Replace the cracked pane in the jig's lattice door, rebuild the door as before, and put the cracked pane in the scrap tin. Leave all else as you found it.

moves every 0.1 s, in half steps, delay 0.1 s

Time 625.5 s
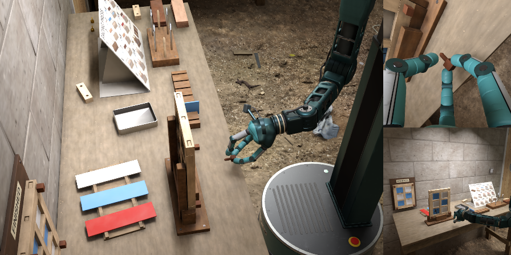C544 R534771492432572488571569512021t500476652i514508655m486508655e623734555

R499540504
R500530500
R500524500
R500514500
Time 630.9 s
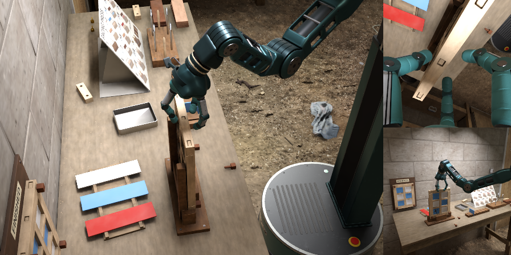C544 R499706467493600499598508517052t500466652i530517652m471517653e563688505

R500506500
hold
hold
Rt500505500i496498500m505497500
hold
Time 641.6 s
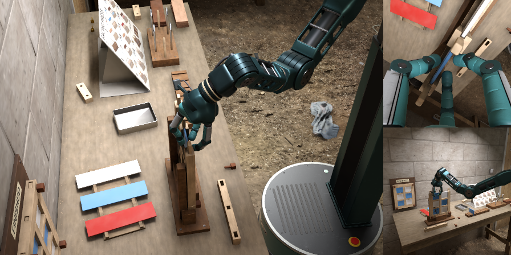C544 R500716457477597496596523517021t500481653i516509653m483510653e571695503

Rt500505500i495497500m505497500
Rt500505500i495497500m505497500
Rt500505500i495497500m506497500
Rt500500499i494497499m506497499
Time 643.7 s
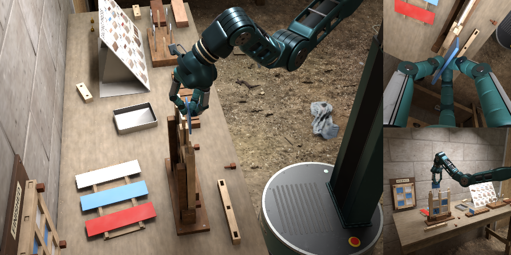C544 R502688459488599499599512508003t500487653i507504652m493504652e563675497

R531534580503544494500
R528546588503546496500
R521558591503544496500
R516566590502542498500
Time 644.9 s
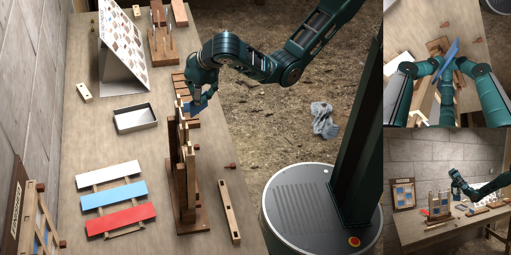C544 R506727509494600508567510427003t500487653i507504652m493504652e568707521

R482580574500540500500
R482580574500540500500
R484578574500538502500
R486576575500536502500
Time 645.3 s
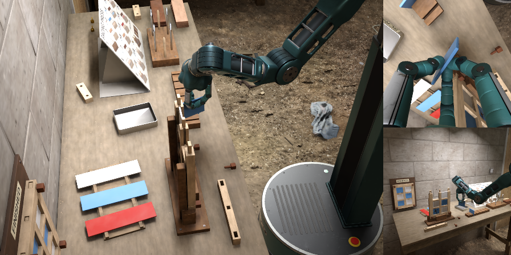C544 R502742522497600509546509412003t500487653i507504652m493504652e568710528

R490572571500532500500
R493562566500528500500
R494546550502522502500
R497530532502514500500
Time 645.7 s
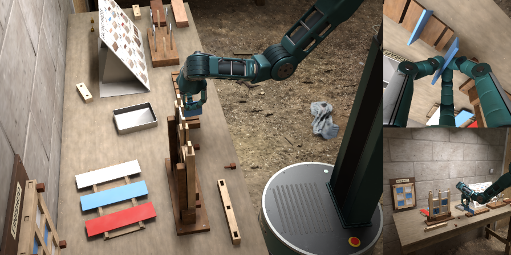C544 R500758539499600509522509403003t500487653i507504652m493504652e567712536

R499516518500508500500
hold
hold
R500500498
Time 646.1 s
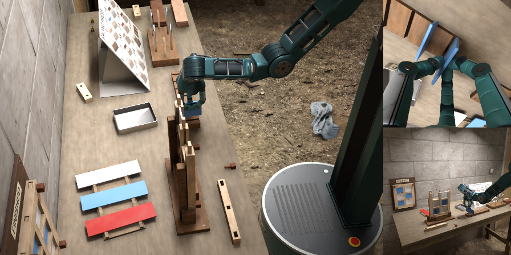C544 R500761542499600509517509402003t500487653i507504652m493504652e566712537

hold
R500502500
R498512500504500501500
R498522500508500499500
R498524500
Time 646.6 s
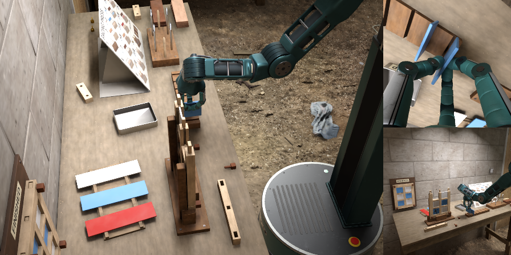C544 R500763542499599511517511402003t500487653i507504652m493504652e566712537

R498522500504500501500
R500522500502500500500
R500520500
R500520500
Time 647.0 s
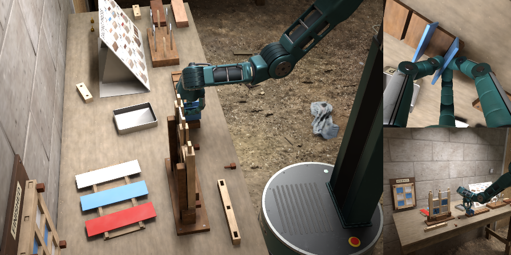C544 R499768542499599514517514403003t500487653i507504652m493504652e566711536

R500518500
hold
R500502500
hold
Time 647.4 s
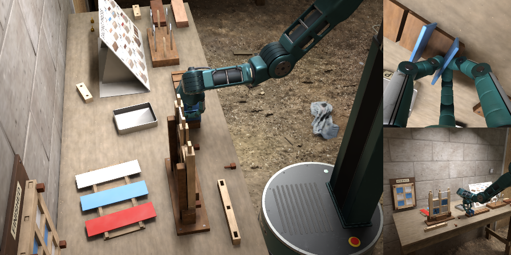C544 R499770542499599514517514402003t500487653i507504652m493504652e566711536

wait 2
Rt500504497i499499498m501499498
Rt500497499i507504500m493504500
Rt500493499i511506500m489506500
Rt500492500i511507501m489507501
Rt500495500
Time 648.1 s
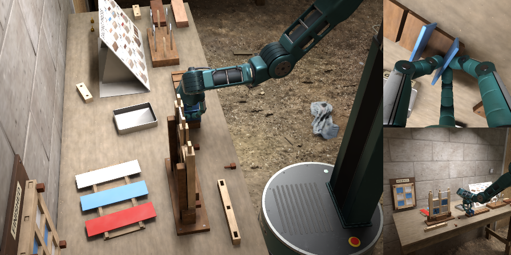C544 R499771542499599514517514402017t500482652i514508652m486508652e566711536

Ri503502501m497502501
hold
R500496500
R500482500
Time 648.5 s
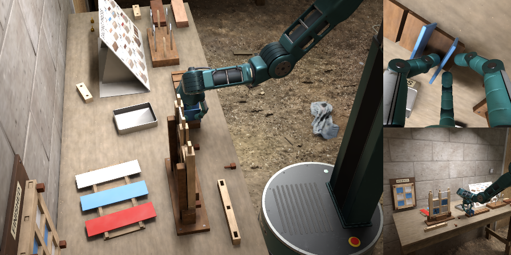C544 R499771542499599514517514402027t500479652i519511653m481511653e566711536

R500466500500498500500
R500450498500492500500
R502444490502484500500
R506444466504470503500
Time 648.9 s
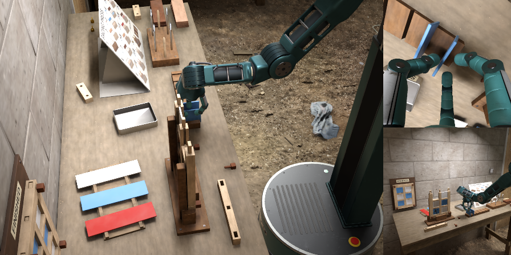C544 R499763542498599514521514403027t500479652i519511653m481511653e567712536

R511452443505460505500
R519456420507454507500
R526458405507452507500
R529462399507456507500
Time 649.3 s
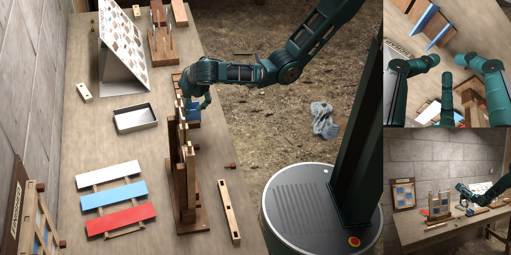C544 R501754531491598516543518412027t500479652i519511653m481511653e573716532

R531466398507458505500
R533466398507458505500
R533466398505458507500
R535466398505460507500
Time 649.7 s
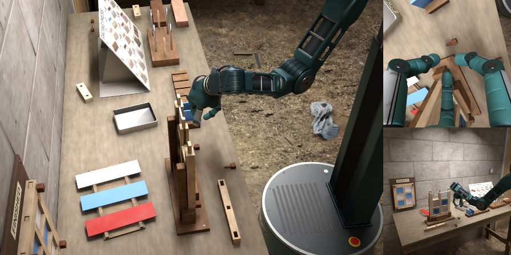C544 R507746510481597517568525431027t500479652i519511653m481511653e580718524

R535466398505460505500
R533464398505458505500
R529464399505456505500
R525460401505452505500
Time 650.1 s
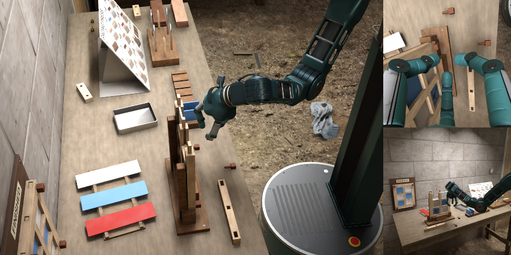C544 R514738489473595514584531455027t500479652i519511653m481511653e586717516

R518458406505452505500
R504456415503450505500
R490456427502450502500
R475460445500454500500
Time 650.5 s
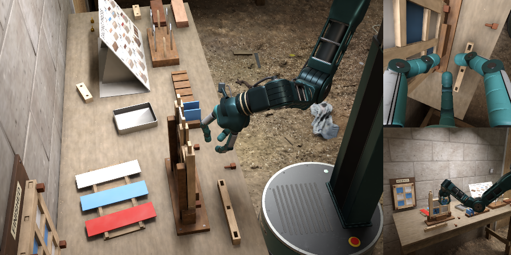C544 R518730468465593507593535488027t500479652i519511653m481511653e589714508

R466464462496462499500
R467472478494474499500
R476480488494484497500
R487490494496492499500
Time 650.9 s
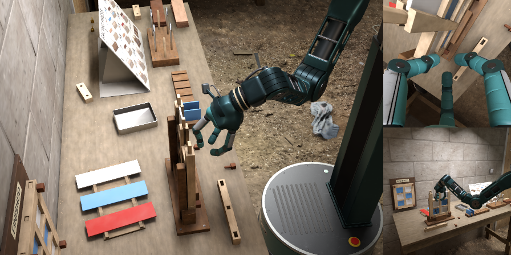C544 R511722459465594496593535514027t500479652i519511653m481511653e583709507

hold
R502500500500500500500
R502500502
hold
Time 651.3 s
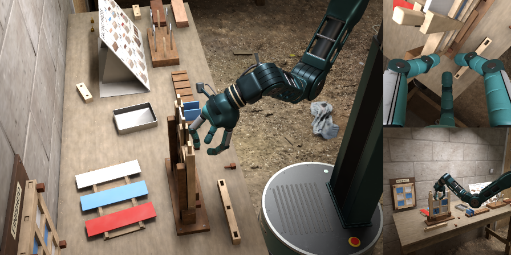C544 R510721458465594494592535516027t500479652i519511653m481511653e582709507

hold
Rt500498500i498499500m502499500
R500500500i496498498m504498498
Rt500498499i496498498m504498498
Rt500498499i496498498m504498498
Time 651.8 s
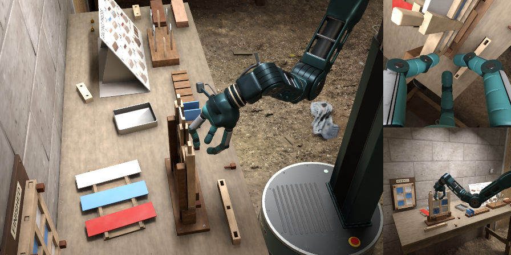C544 R510721458466594494592535516024t500477652i516510652m484509652e582709507

Rt500497499i496498498m504498498
Rt500496500i496498498m504498498
Rt500495501i496498498m504498498
Rt500495501i496498498m504498498
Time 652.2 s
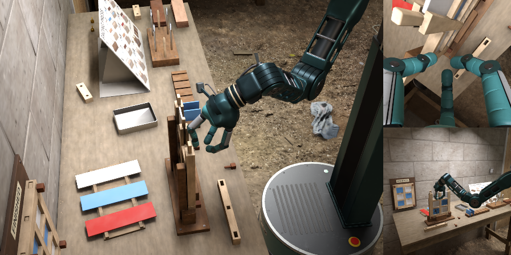C544 R510721458466594494592535516020t500473651i512507649m488507649e582709507

Rt500495501i496498498m504498498
Rt500496500i496498498m504498498
Rt500496500i496498498m504498498
Rt500496500i496498498m504498498
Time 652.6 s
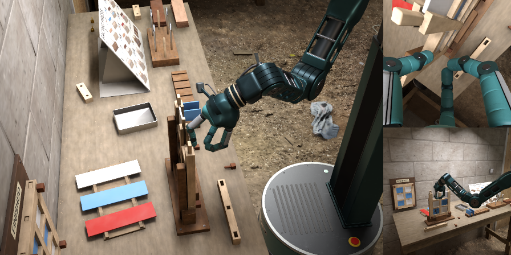C544 R510721458466594494592535516017t500467652i508505647m492504647e582709507

Rt500495501i496498498m504498498
R498502500t500492500i493496495m507496495
R488506498i493496495m507496495
R478512496i493496495m507496495
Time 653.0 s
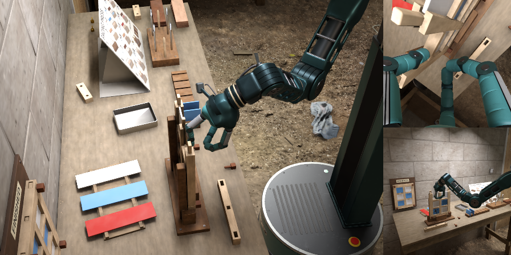C544 R509722458466594494592535516020t500459653i506504646m494503646e582709507

R468518497i493496495m507496495
R466524496500498500500
R474530498
R486536500
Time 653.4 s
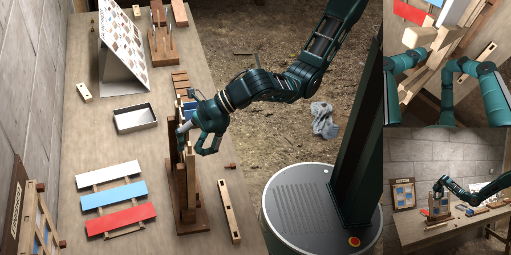C544 R504726457466594494592534516021t500457652i506503646m494503646e580707507

R492530499
R494520499
R496510499
hold
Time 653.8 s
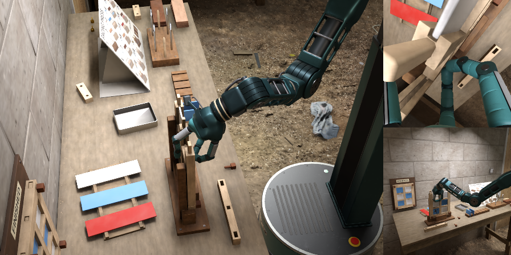C544 R502731457466594494592535517021t500457652i506503646m494503646e580708508

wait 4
R500498500
hold
hold
hold
Rt500504502
hold
Rt500504502
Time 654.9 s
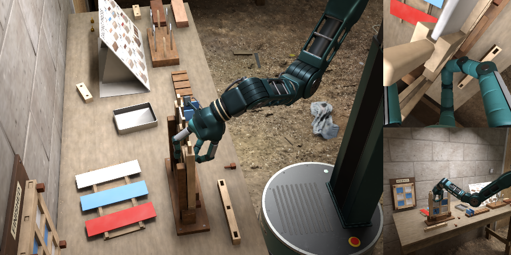C544 R502731457466594494592535517020t500458653i506503646m494503646e580708508

Rt500504502
Rt500504502
Rt500504501
Rt500505501
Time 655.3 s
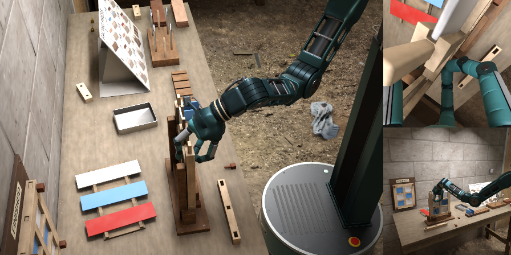C544 R502731457466594494592535516016t500464656i506503646m494503646e580708508

Rt500506500
Rt500507500
Rt500507500
Rt500507500
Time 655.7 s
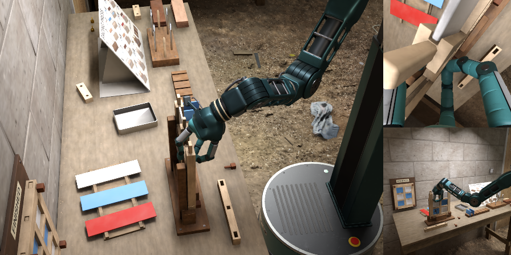C544 R502731457466594494592535516013t500469657i506503646m494503646e580708508

Rt500508499
Rt500509498
Rt500509498
R500502500
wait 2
R500494500
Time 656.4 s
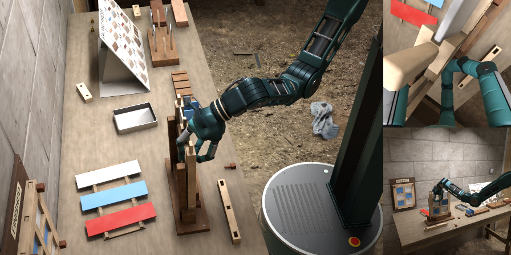C544 R502731457466594494592535516012t500471658i506504646m494503646e580708508

R500486500
R500480500
R500482500
R500488500
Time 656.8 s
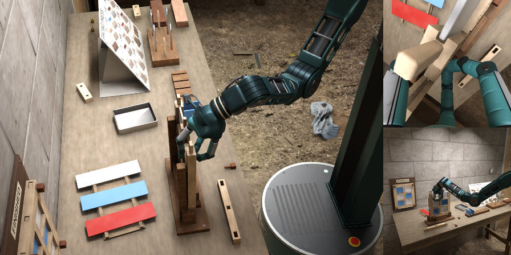C544 R502729457466594494592535516012t500471658i506504646m494503646e579707508

hold
hold
hold
R500484500
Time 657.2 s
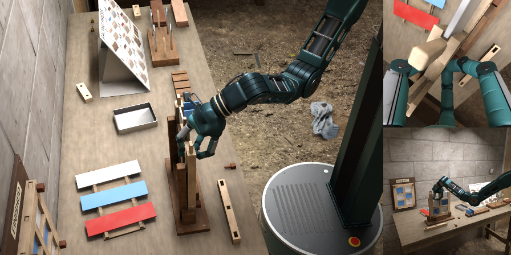C544 R502727457466594494592535517012t500471658i506504646m494503646e579707507

R500466500
R500440500
R500426502
R500426502
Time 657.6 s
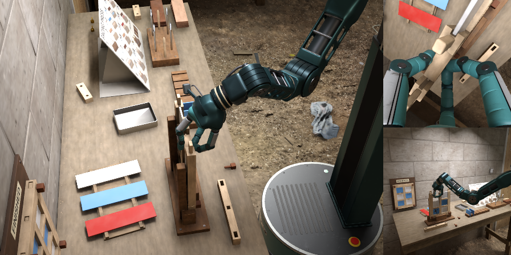C544 R502717457466594494592535516012t500471658i506504646m494503646e577703505

R500434500500502500500
R500442500
R502450500
R516468503502500500500
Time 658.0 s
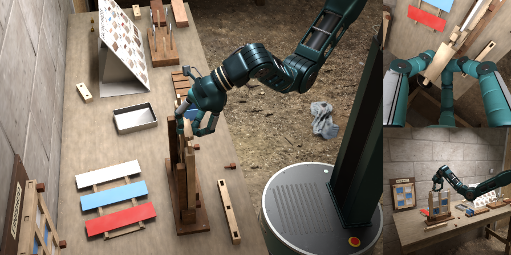C544 R502705457466594494592535516012t500471658i506504646m494503646e574698502

R532488505506498501500
R545520511506498499500
R550546518505500497500
R548574528503500494500
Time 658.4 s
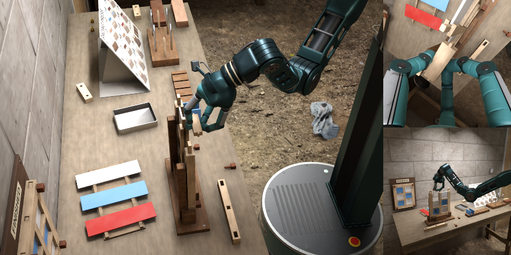C544 R509705459466594497592534518012t500471658i506504646m494503646e576699501

R538588537501500494500
R529598543501500494500
R519598546499500494500
R512600549499500494500
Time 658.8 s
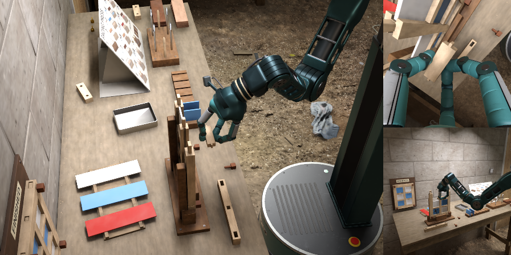C544 R517726468470595497594530518012t500471658i506504646m494503646e586715513

R508600550499500494500
R506600552499502494500
R505598554
R505596554501500496500
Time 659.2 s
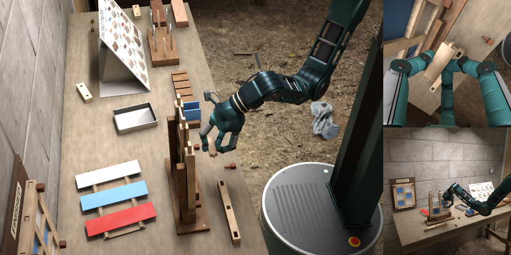C544 R518747479474596497595526517012t500471658i506504646m494503646e593724525

R506596552499500494500
R506598548499502494500
R507596544499502494500
R507586530
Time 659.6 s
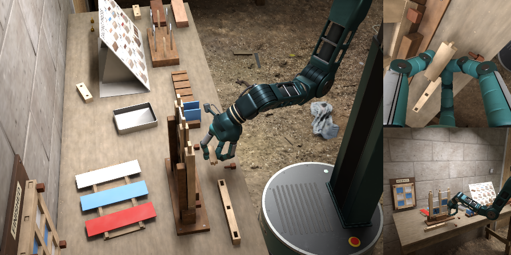C544 R520765488477597497596523516012t500471658i506504646m494503646e598728533

R503574517501500496500
R501556506
R502540502
R502530500
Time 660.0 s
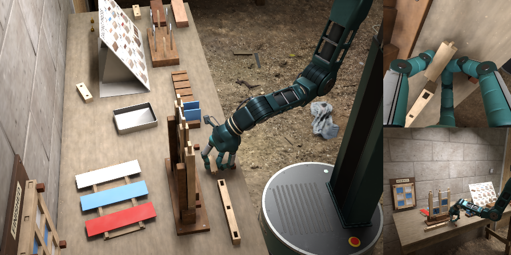C544 R520779491480598497597520516012t500471658i506504646m494503646e601730536

R500524500
R500514500
hold
Rt500507499
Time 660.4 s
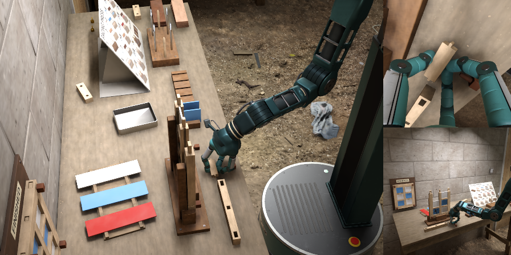C544 R520783491479598497596521516012t500471658i506504646m494503646e601730537

hold
Rt500494499
Rt500496498
Rt500496498
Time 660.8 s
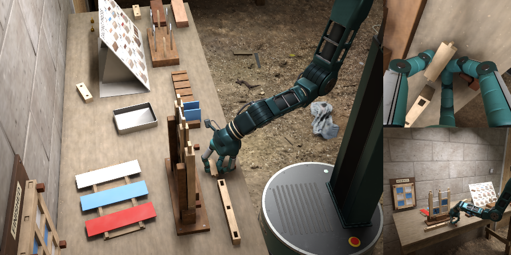C544 R521783491479598497596521516014t500469657i506504646m494503646e601730537

Rt500496498
Rt500493499
Rt500489501
Rt500488501
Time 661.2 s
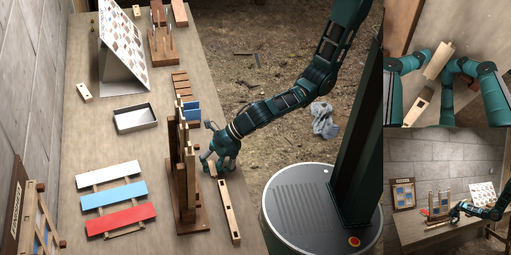C544 R521783491480598497596521516019t500461655i506503646m494503646e601730537

Rt500492499
Rt500498498
Rt500502498
Rt500503499
Rt500502499
